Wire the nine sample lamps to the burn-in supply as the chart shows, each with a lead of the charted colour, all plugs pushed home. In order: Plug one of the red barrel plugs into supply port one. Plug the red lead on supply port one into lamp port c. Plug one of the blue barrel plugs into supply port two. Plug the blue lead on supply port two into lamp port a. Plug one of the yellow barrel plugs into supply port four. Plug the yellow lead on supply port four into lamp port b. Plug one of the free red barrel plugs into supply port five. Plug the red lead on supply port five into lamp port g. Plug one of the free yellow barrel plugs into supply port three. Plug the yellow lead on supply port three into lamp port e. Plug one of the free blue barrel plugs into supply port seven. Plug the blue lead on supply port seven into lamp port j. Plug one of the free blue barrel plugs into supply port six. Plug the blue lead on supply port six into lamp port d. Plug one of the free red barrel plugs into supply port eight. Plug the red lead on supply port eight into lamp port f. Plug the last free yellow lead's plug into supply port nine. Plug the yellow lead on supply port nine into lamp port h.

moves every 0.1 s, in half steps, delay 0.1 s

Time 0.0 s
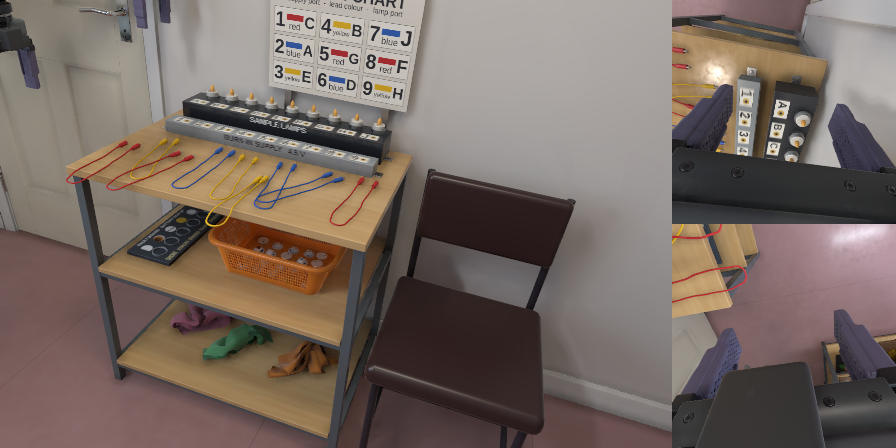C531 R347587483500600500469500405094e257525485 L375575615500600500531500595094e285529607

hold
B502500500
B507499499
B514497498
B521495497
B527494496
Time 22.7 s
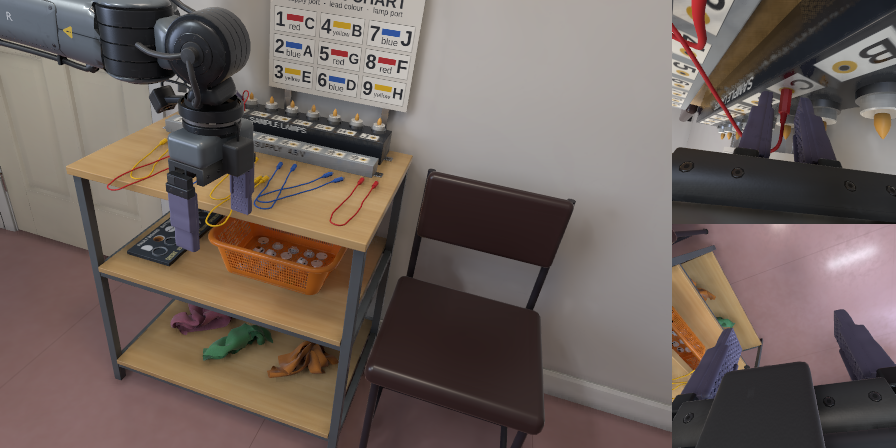C531 R468587379500600500456500410094e379525395 L438619598567573513481499598023e399497582

L483408491504504505500
L483400478513512513500
L485406461521524524500
L489428450529534533500
L493452442534540537500
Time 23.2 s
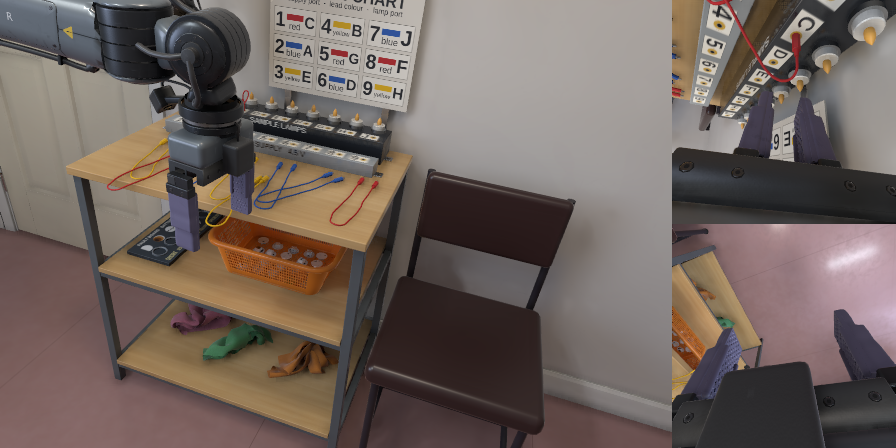C531 R468587379500600500456500410094e379525395 L434597593560578514492488599023e414472592

L493472437538542539500
L493488437538542539500
L495504438538542539500
L495514438538542539500
L496520440537542537500
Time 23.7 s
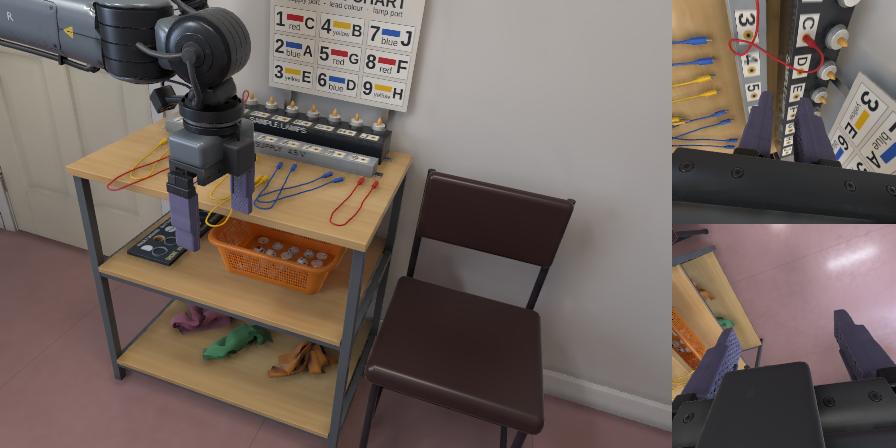C531 R468587379500600500456500410094e379525395 L431591575535589528543458579023e430461590

L495524442540542537500
L495530445540542537500
L495536445538542536500
L494540451540542535500
L491544453543542535522
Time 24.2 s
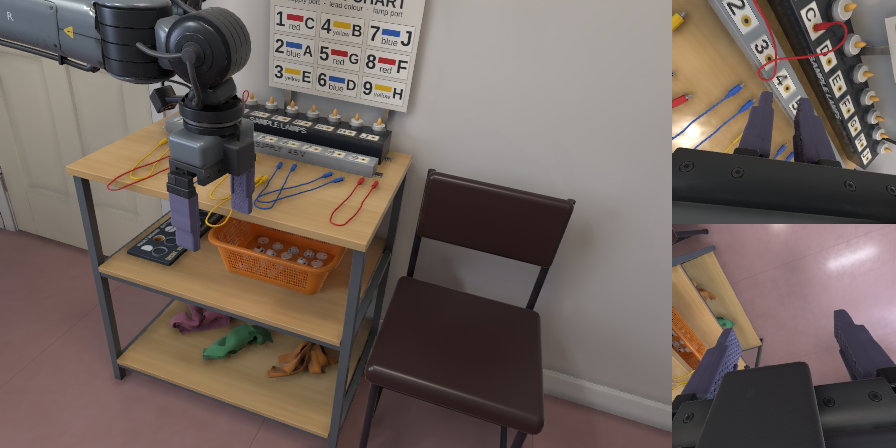C531 R468587379500600500456500410094e379525395 L430598560521583551583457535023e423478588

L489550457543540535500
L491554459543540535500
L490560465544540534500
L491566469543538532500
L493566475534532527500
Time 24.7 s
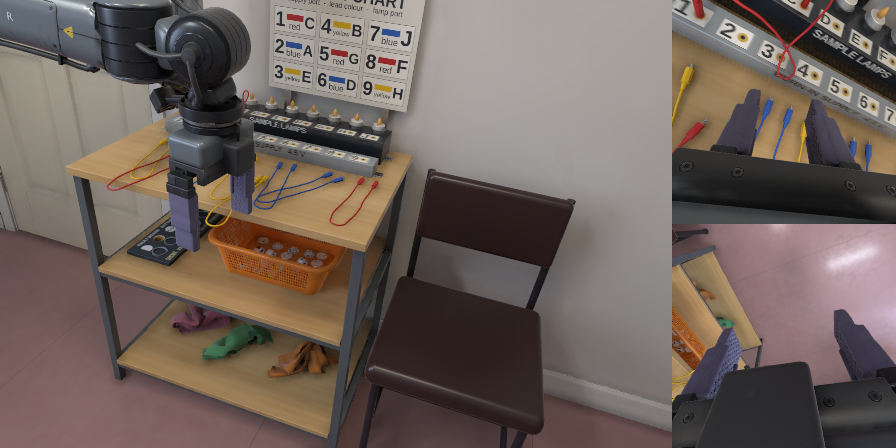C531 R468587379500600500456500410094e379525395 L427613549522563575597484485045e414509569

L496562485525524519500
L498548494514512512500
L499530498505504506500
L500514503
hold
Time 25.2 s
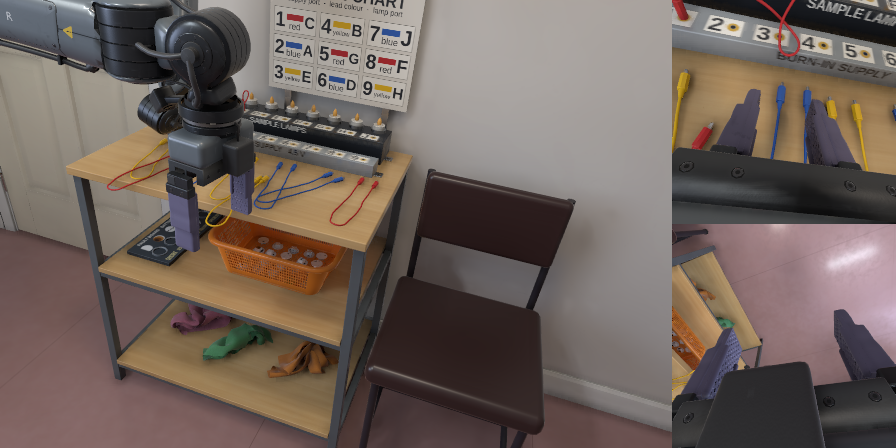C531 R468587379500600500456500410094e379525395 L426626546526553581595501469045e417523548

hold
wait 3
L498500501
hold
hold
hold
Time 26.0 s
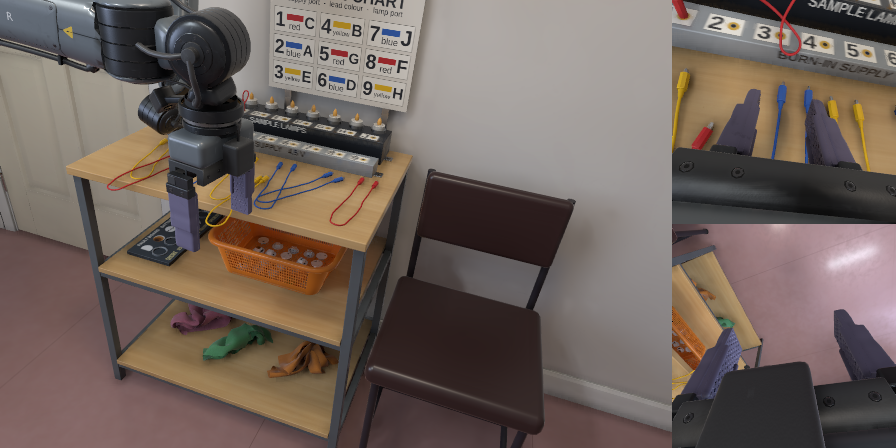C531 R468587379500600500456500410094e379525395 L426626547526553581595500469045e417523548

L506504513499500498478
L511512530496500501500
L515526542492500503500
L513538543490500503500
L512542534
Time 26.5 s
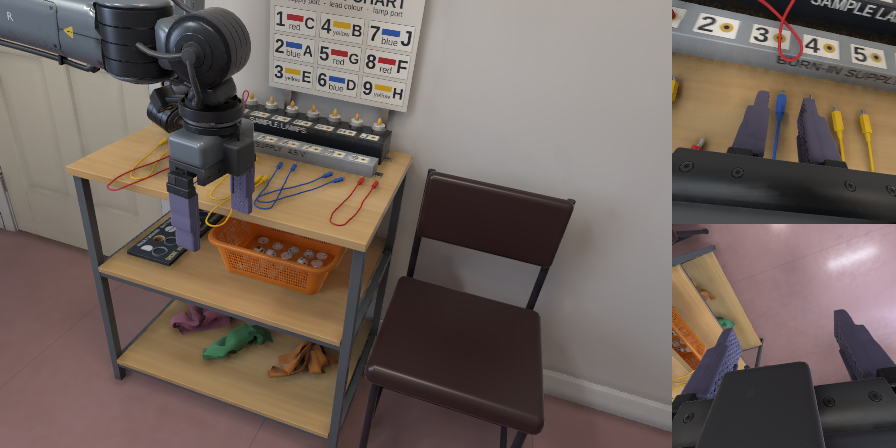C531 R468587379500600500456500410094e379525395 L429631554526556579595500469024e420521550

L507538522496500501500
L502530509
L501518504
L501508502
hold
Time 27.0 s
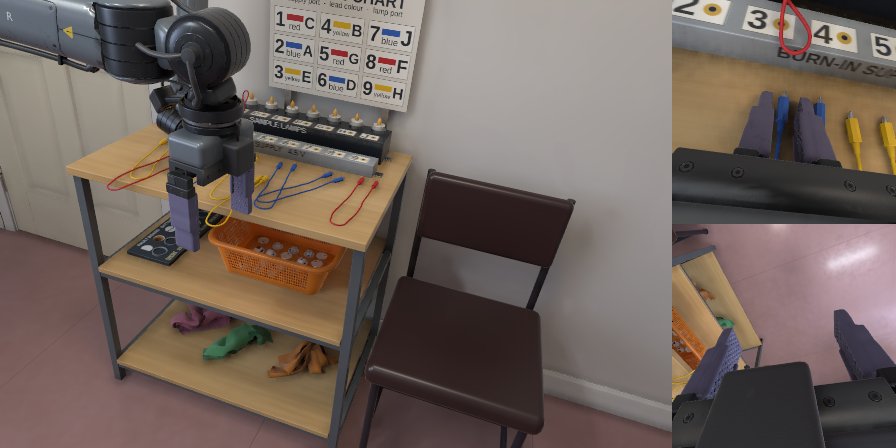C531 R468587379500600500456500410094e379525395 L430639558525559577595500469023e422523545

hold
L498500501500500500476
hold
hold
hold
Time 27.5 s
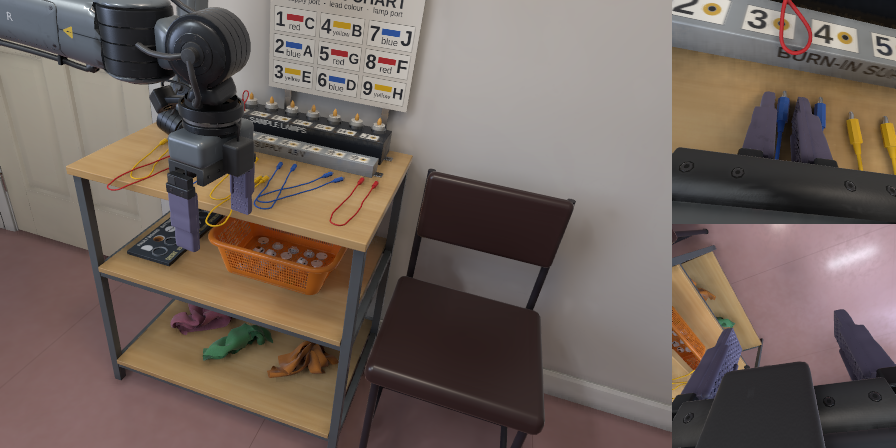C531 R468587379500600500456500410094e379525395 L430639558525559577595500469013e422523545

hold
hold
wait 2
L498484501501502504500
L497468502501504514500
L493454511503512533500
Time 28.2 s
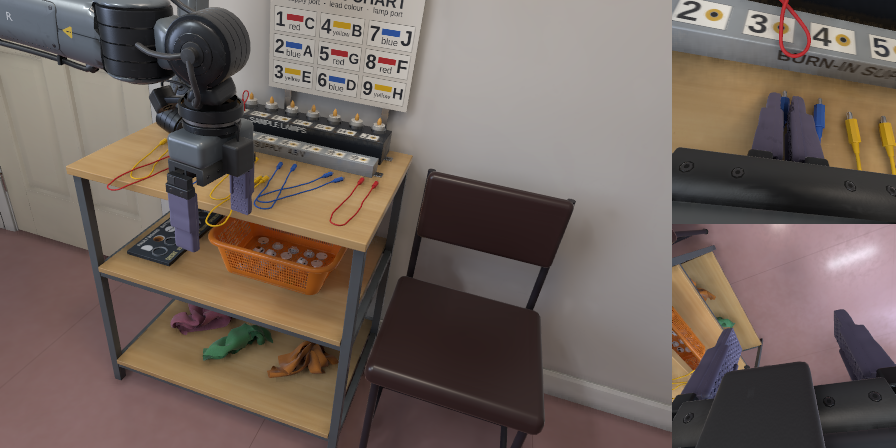C531 R468587379500600500456500410094e379525395 L430636558524559577595503468010e422522546

L490446516501522550500e509464554
L488450520497528561500
L488458520492528565500
L486466521488528566500
L487470523482530565500
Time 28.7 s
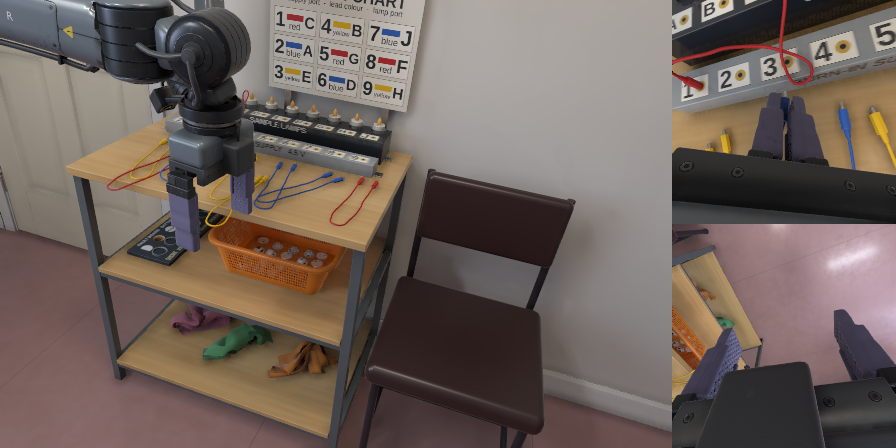C531 R468587379500600500456500410094e379525395 L427624563508570571572546447010e425512561

L489474524478530563500
L484478525474530561500
L484482525470532559500
L487484526468536556500
L489486524465538553500
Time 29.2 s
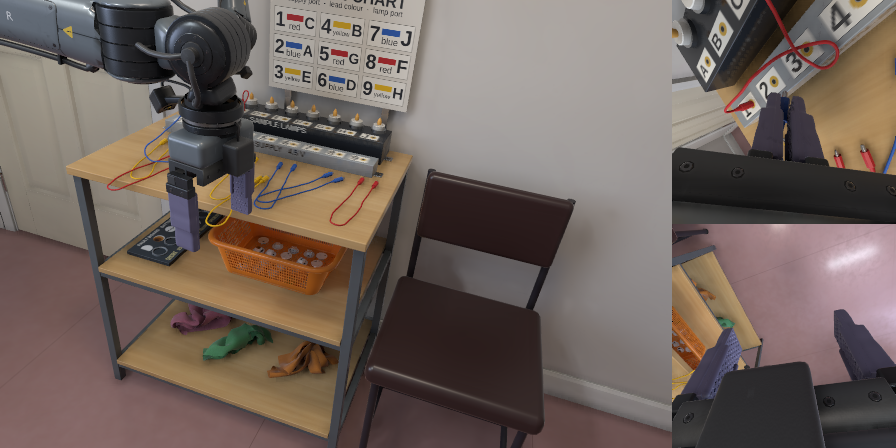C531 R468587379500600500456500410094e379525395 L423617570482581556518558421010e434498571

L489490524466538550500
L490494526466540547500
L490498526465544546500
L490504526465544543500
L490512526467544539500
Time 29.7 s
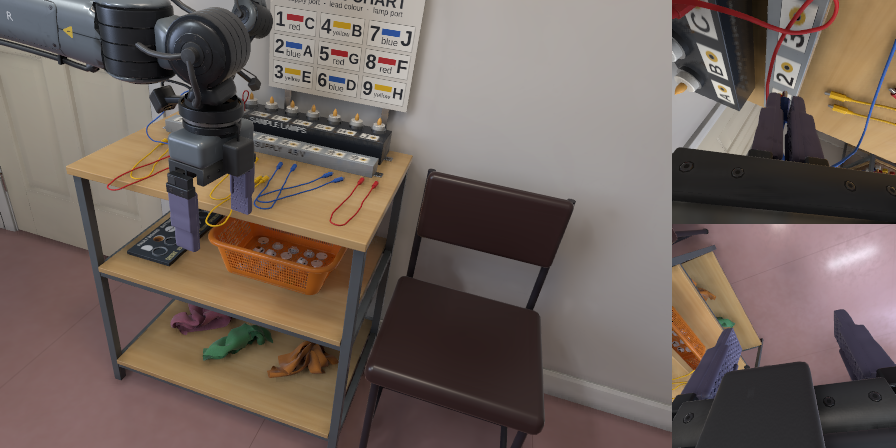C531 R468587379500600500456500410094e379525395 L420615577462583540462526411010e438489575

L489526521474536528500
L489536519482526519500
L493536511490514510500
L498526504
L498514501
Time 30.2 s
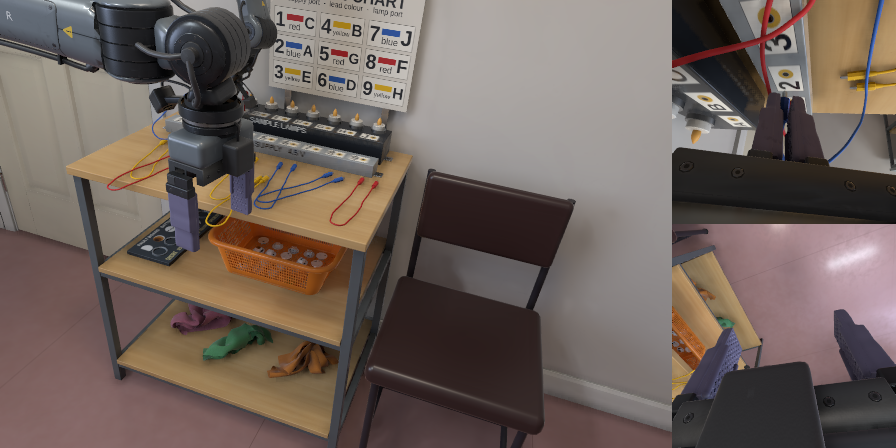C531 R468587379500600500456500410094e379525395 L418623582454581536439500421010e438494571

L498504501
hold
hold
hold
L503508500500500503500
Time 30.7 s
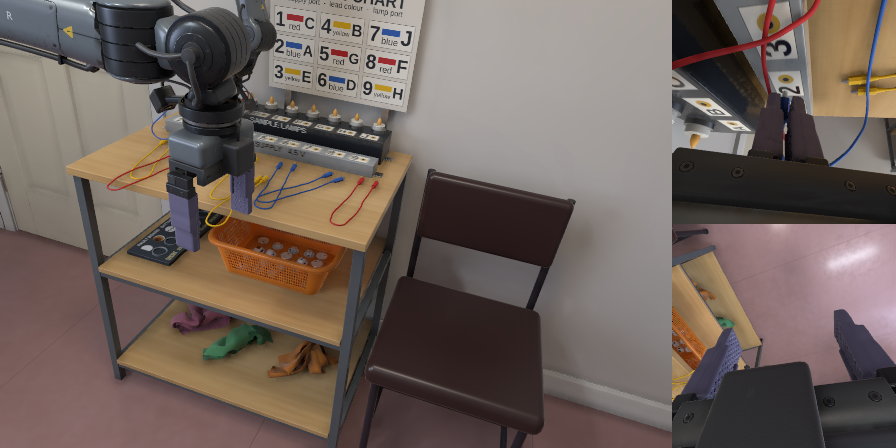C531 R468587379500600500456500410094e379525395 L418624582454581536439500421010e438496570

L503514500
L502514499
L501510502
L501512502
L502514499
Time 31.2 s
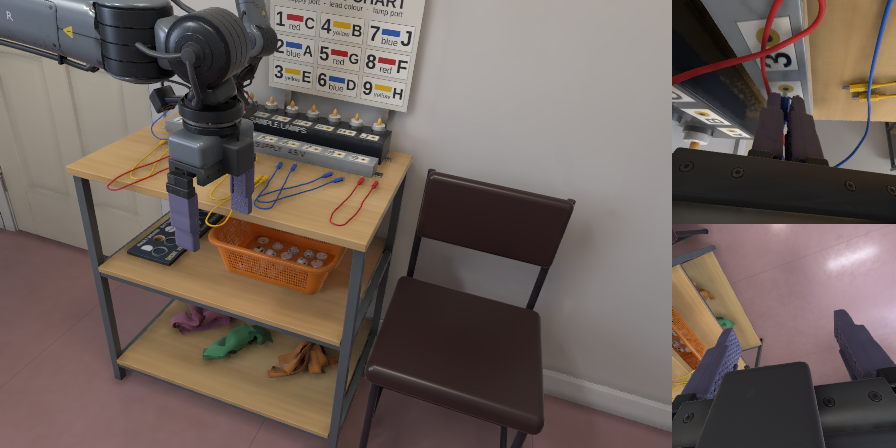C531 R468587379500600500456500410094e379525395 L418627582453580536439499421010e437499568

L502514496499500498500
L505518493498500497500
L505520493496500495500
L505520493
hold
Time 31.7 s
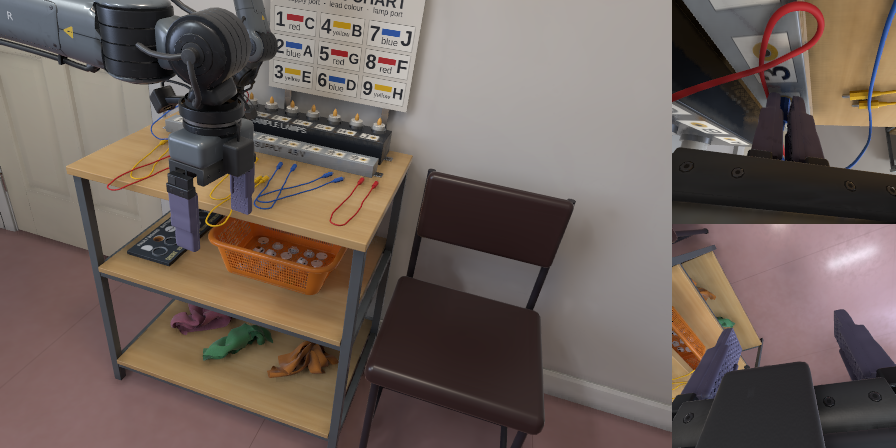C531 R468587380500600500456500410094e379525395 L418630582452580536439499421010e437502565

L505512493
hold
hold
L502506496498500497500
L502502499499500498513
L500500500500500500500
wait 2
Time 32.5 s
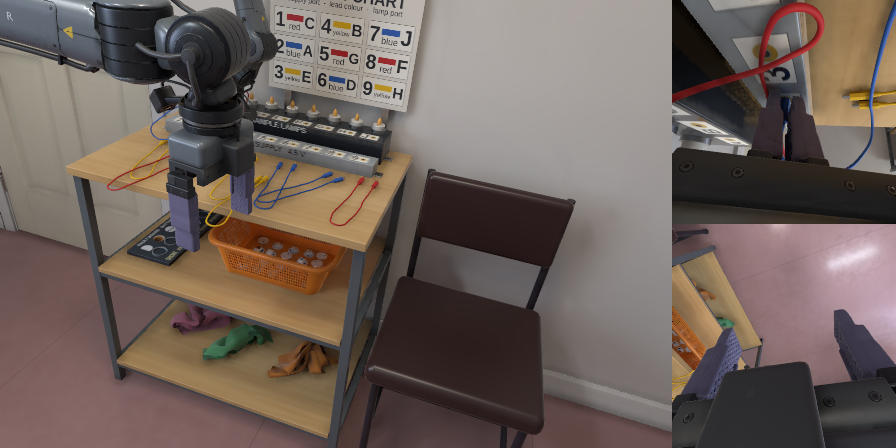C531 R468587379500600500456500410094e379525395 L418630582452580536439499421010e437502565

hold
hold
L502498499
L503484498
L508464497
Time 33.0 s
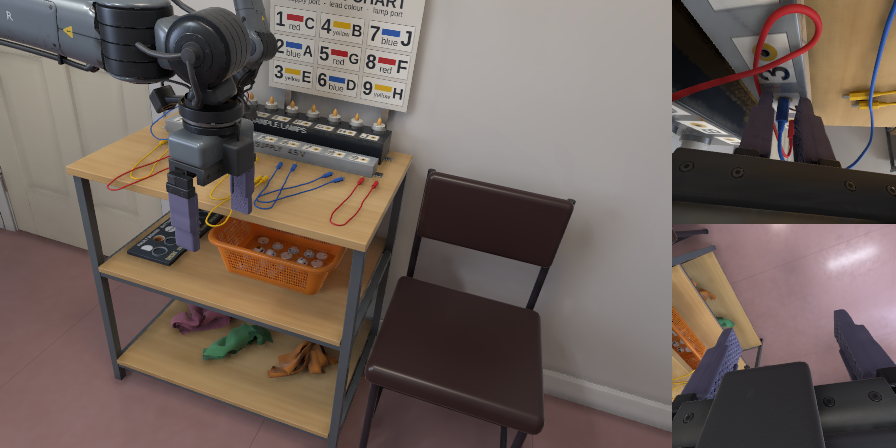C531 R468587379500600500456500410094e379525395 L418630582452580536439499421023e437502565

L512434493499500498500
L516408488496498495500
L518396484494494487500
L517394479491492476500
L516406472484490464500
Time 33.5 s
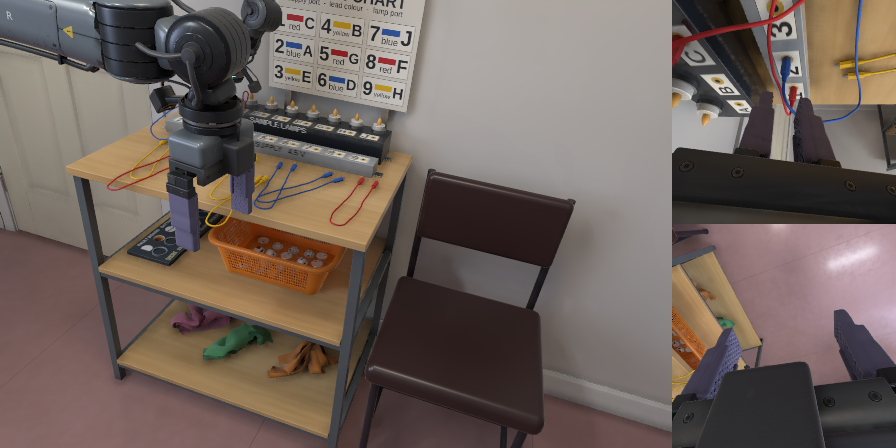C531 R468587379500600500456500410094e379525395 L422610579457584533440501420023e439482578

L516424465478486453500
L513448464476484450500
L511470466477486452500
L511488469478486453500
L509500473480486455500
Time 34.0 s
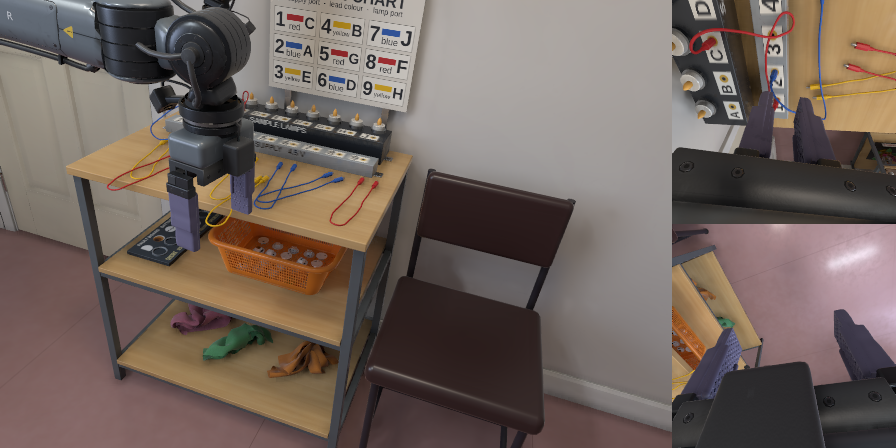C531 R468587379500600500456500410094e379525395 L426592570493599513451508413023e437451588

L507510477480488455500
L507520477480488452500
L507532477479486450500
L506546475480486449523
L503560478480486449500
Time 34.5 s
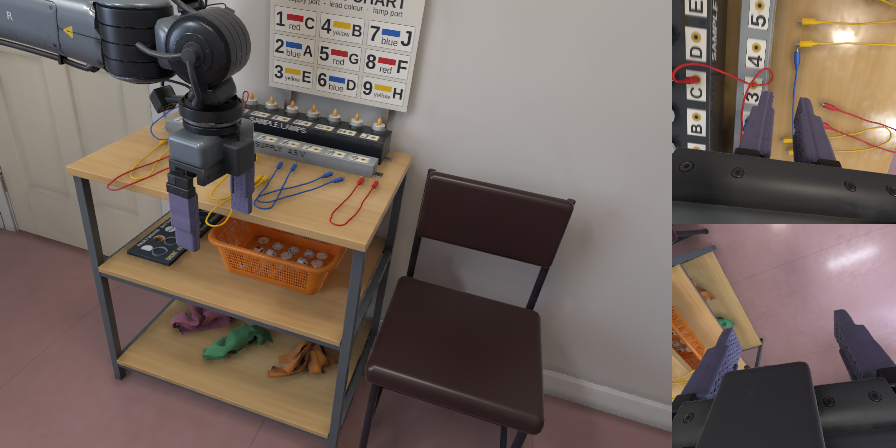C531 R468587379500600500456500410094e379525395 L428596563534594495466507406023e432464588

L501572482480486452500
L499578486485490461500
L499580488488492469500
L499576493493494478500
L496566495496496488500
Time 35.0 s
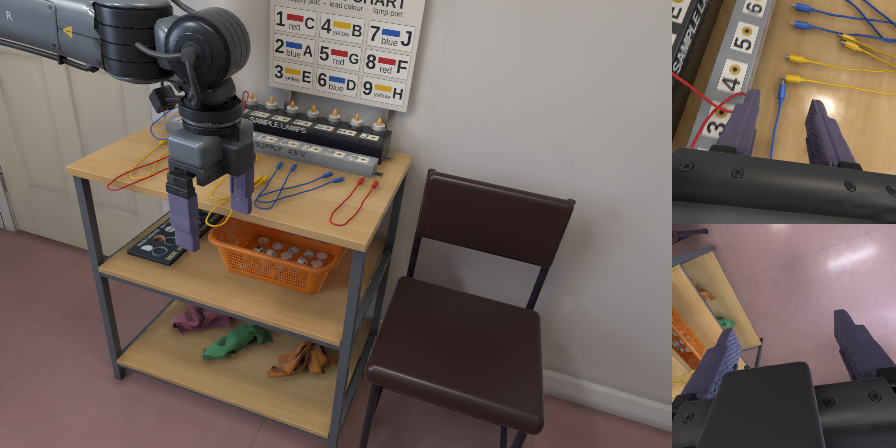C531 R468587379500600500456500410094e379525395 L429615558568572486479501402046e411499578

L497548500
L498530501
L500514500502500499500
hold
hold
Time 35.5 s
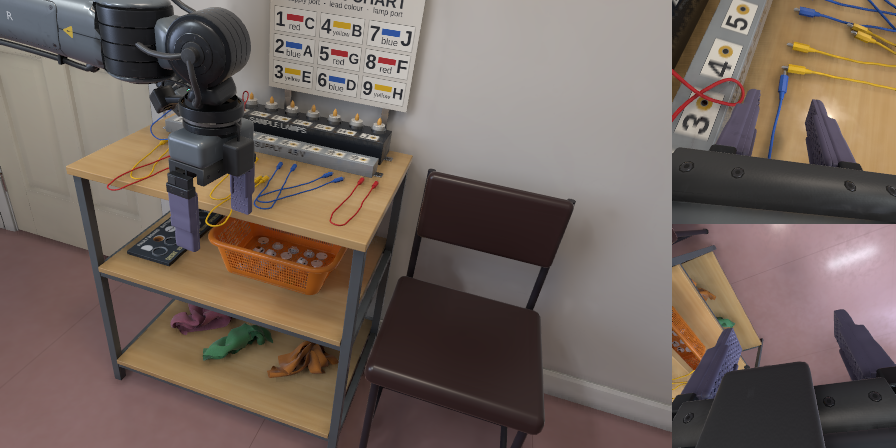C531 R468587379500600500456500410094e379525395 L429626558572568485480500402046e401511569

hold
L516506498500500500477e515504496
L532514495
L547528491
L547542491
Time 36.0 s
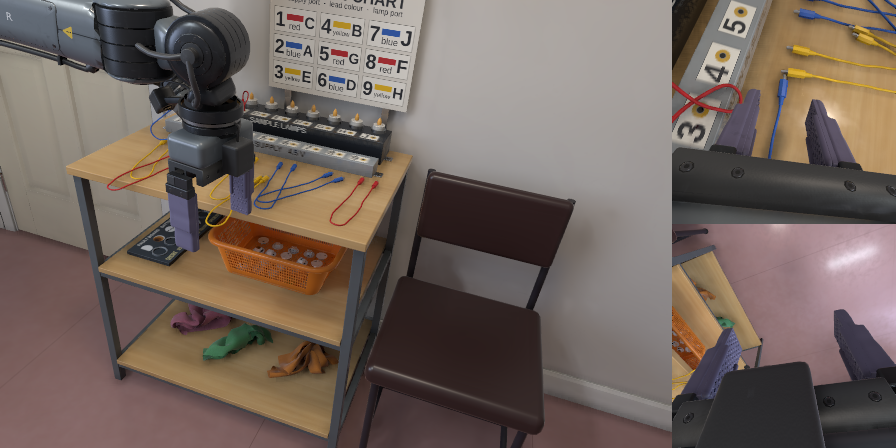C531 R468587379500600500456500410094e379525395 L431628557572567486480501402046e404512568

L537544492
L522538495500498500500
L512528499
L503518498
L501508502
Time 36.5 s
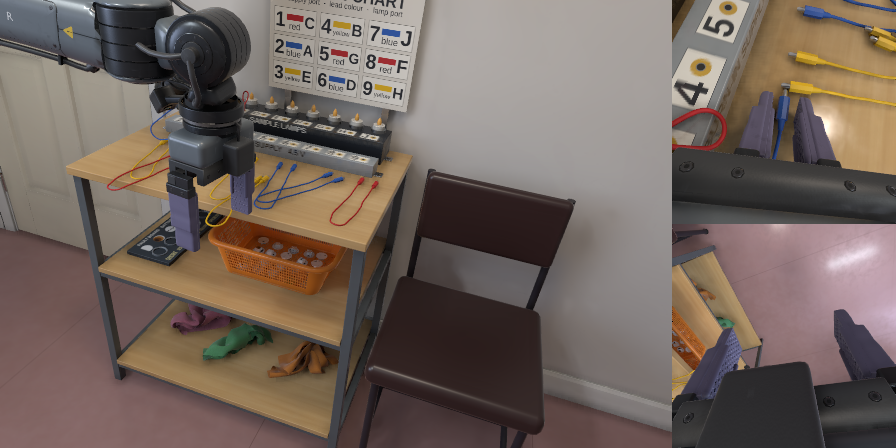C531 R468587379500600500456500410094e379525395 L441638555573567486481500402023e401519558

hold
hold
L500500500500500500477
hold
hold
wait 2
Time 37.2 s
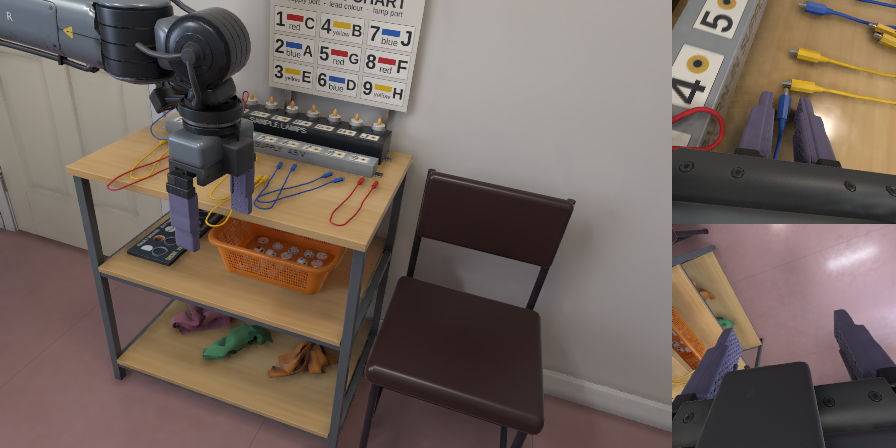C531 R468587379500600500456500410094e379525395 L441639555573567486481500402022e400520556

hold
hold
hold
L500492500
L500482500
L500464503501502504500
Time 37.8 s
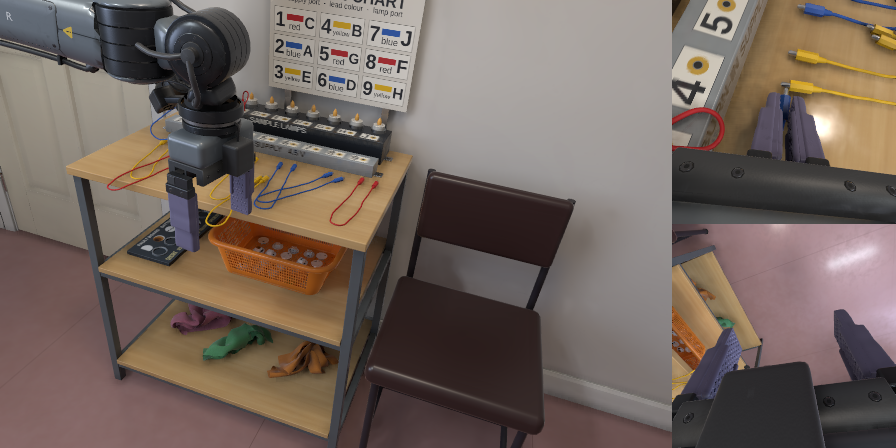C531 R468587379500600500456500410094e379525395 L441638555573567486481500402010e401520557

L498450504502504509500
L497438512506504513500
L491432517508506519500
L484426528512508529500
L480422539516510536500
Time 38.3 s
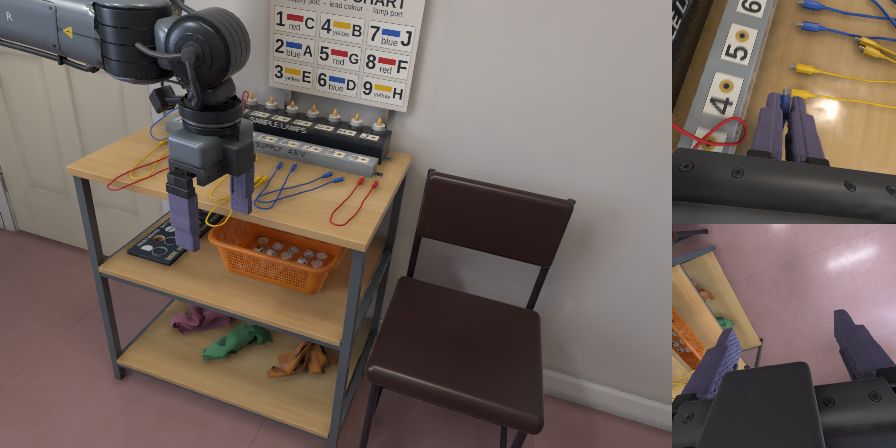C531 R468587379500600500456500410094e379525395 L439623558563577488477503403010e415502575

L473420549519512546500
L463420560522514554500
L456424567522516557500
L453432573523514558500
L451442577524514560500
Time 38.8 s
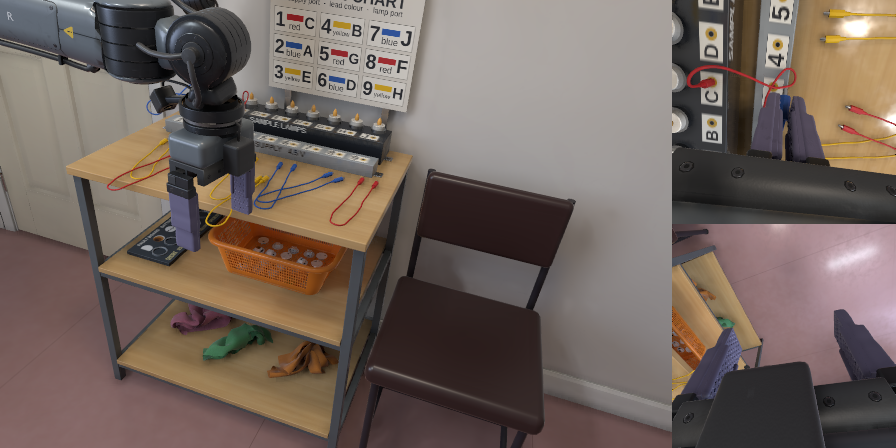C531 R468587379500600500456500410094e379525395 L430601574521598502462510408010e433464588

L450452582525516561500
L450466585528516562500
L448480586528514562500
L449506584528514562500
L452534578527514557500
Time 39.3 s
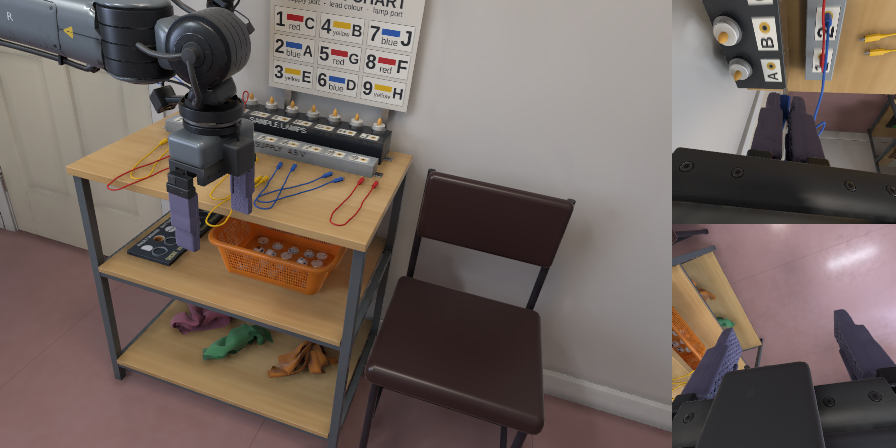C531 R468587379500600500456500410094e379525395 L416591597468591527445506417010e437451588

L463566557521510542500
L477590536513506526500
L488590517507502512500
L495576507e498584458
L500554503
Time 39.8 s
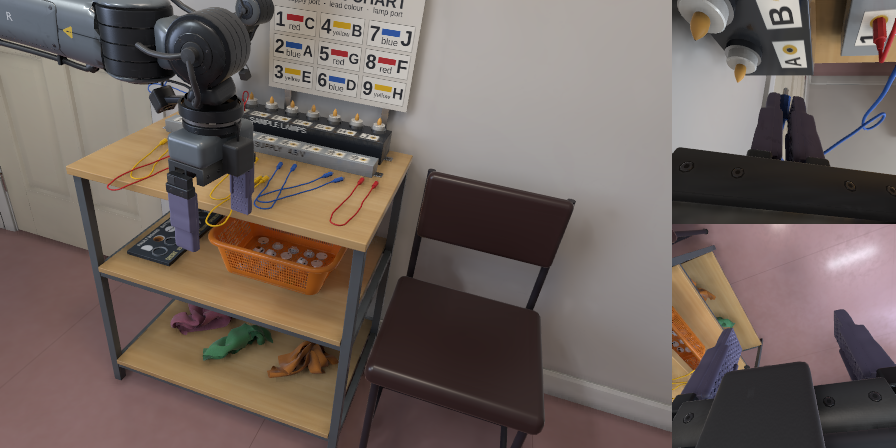C531 R468587379500600500456500410094e379525395 L409608608447574541439500421010e436483580

L503532500
L500514500
hold
hold
hold
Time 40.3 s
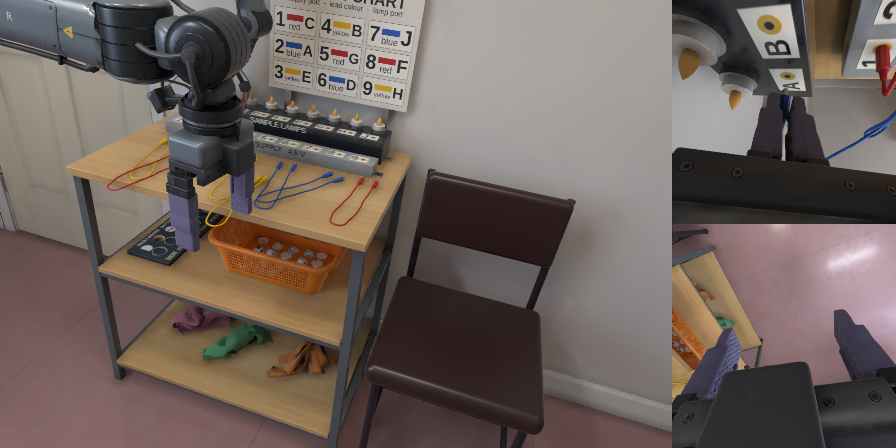C531 R468587379500600500456500410094e379525395 L409616608447574541439500421010e435491575

hold
L500508500498500501500
L498514501
L500514500
L500512500
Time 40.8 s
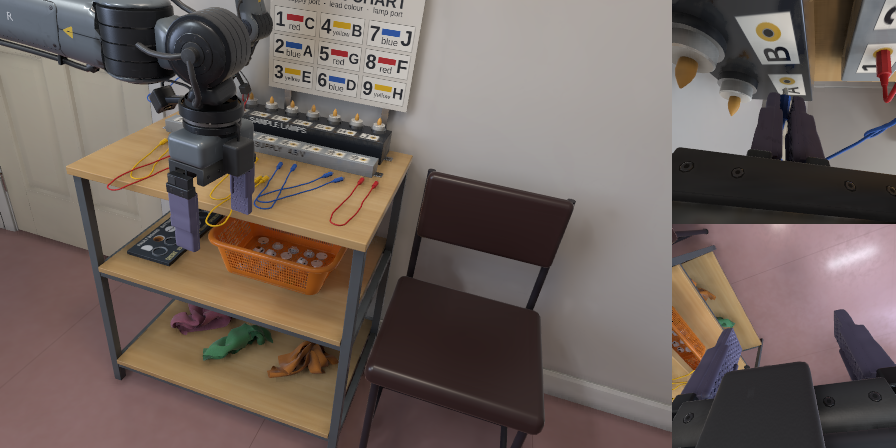C531 R468587379500600500456500410094e379525395 L409618609447574541439499421010e435493574

L500512500
L502514499
L503516495499500498500
L507520492498500497500
L505522491
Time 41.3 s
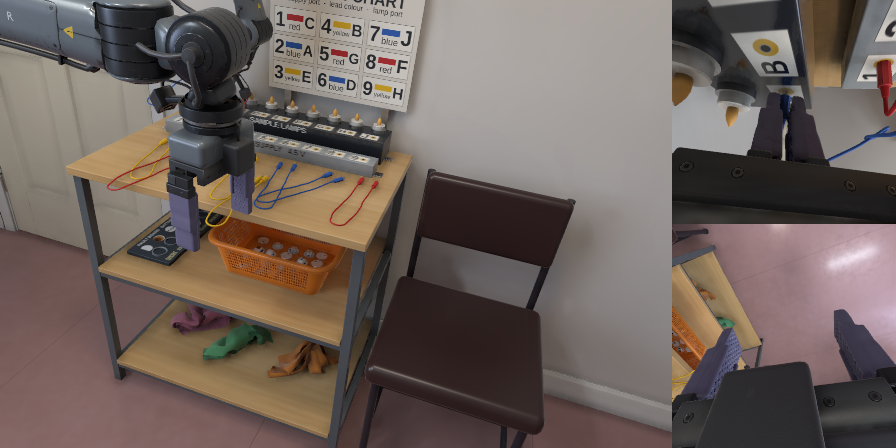C531 R468587380500600500456500410094e379525395 L409621609446574541439499421010e434497571

L505524491498500494500
hold
hold
L503508495498500497500
L502502499499500498513
L500502500
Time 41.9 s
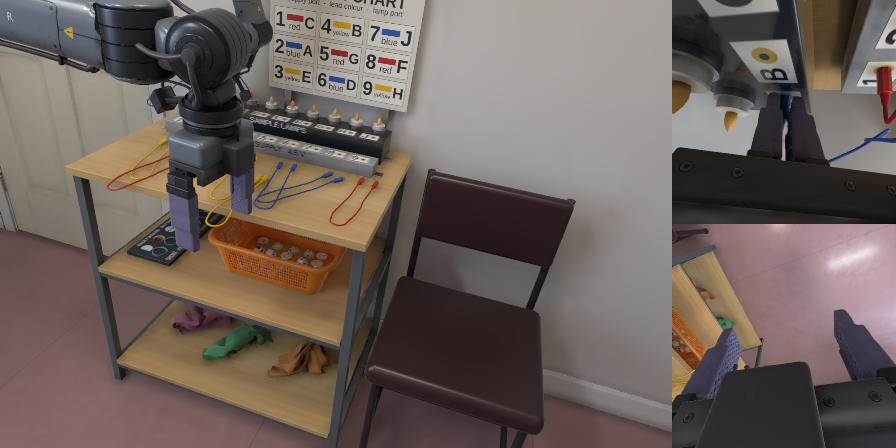C531 R468587380500600500456500410094e379525395 L409622609446573541439500421010e434499570

hold
hold
L500500500500500500500
hold
L502496499
L503484498
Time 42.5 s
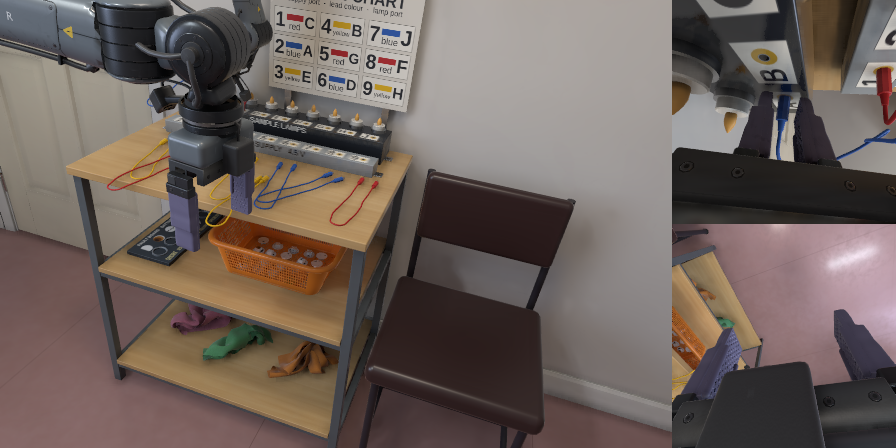C531 R468587379500600500456500410094e379525395 L409622609446574541439500421023e434498570

L508468497
L514436489502502499500
L521406481503504498500
L531398465508508491500
L539410446514512482500
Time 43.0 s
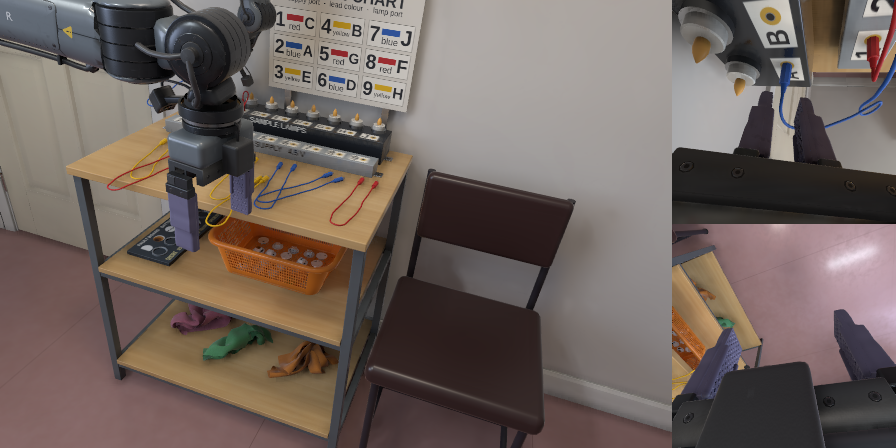C531 R468587379500600500456500410094e379525395 L412608606448574543438502422023e437484578

L545440421514508466500
L550472405513498449500
L547498404509486440500
L541516409503476436500
L534524417503468436500
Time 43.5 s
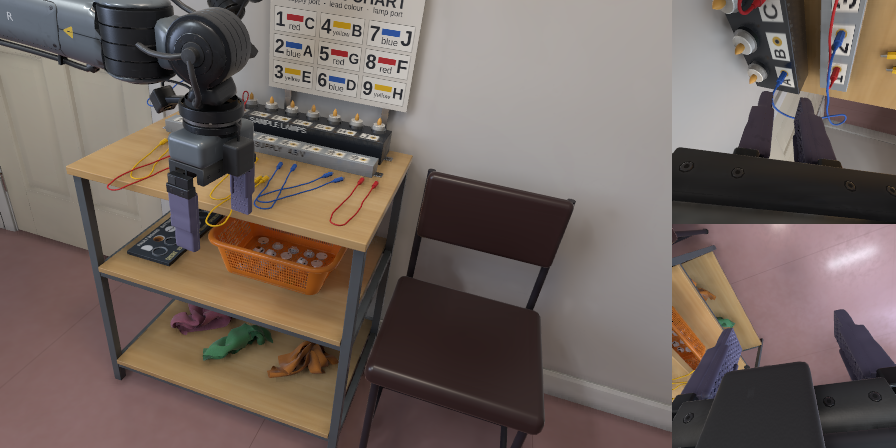C531 R468587379500600500456500410094e379525395 L424594584479583552444534424023e439470583

L531528422503462439500
L528532429501460440500
L525532435500460442500
L521532440501458443500
L524534443504458443500
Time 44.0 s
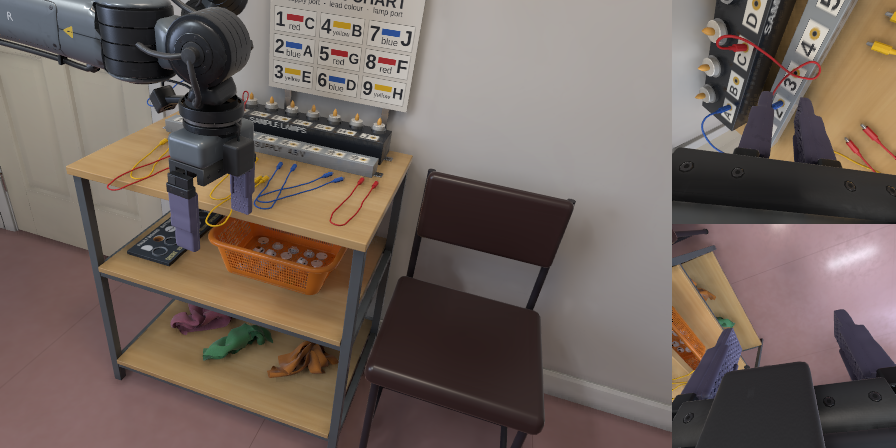C531 R468587379500600500456500410094e379525395 L432601565509585551494552415023e438483579

L522534444505456445500
L519534447504454446522
L518534452504454446500
L521536455506454447500
L519538457508454448500
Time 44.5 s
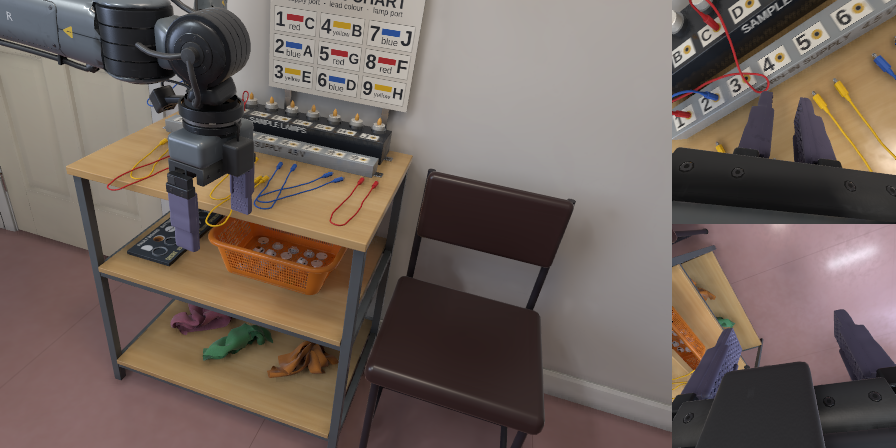C531 R468587379500600500456500410094e379525395 L438612548529572563560537429023e427505568

L517540461506454449500
L516540469505458455500
L513540477506464462500
L509534485504476476500
L505526493501490489500
